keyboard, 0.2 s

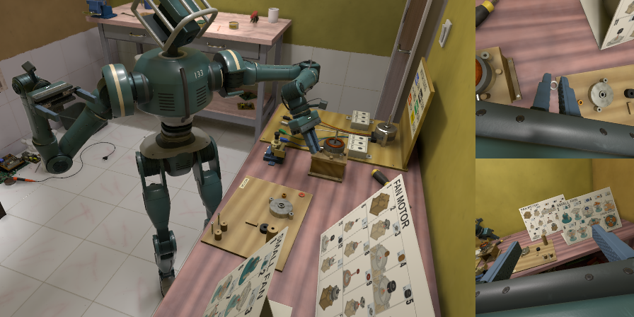R -427 424 826, 85 7 -53, -53 2 -85, 110. L 279 629 965, 40 81 -42, -71 -1 -70, 13. Base. Camera 804, 2 57 82, 100 -3 0

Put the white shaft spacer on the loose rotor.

L> d30 r16 w33 q5 x2
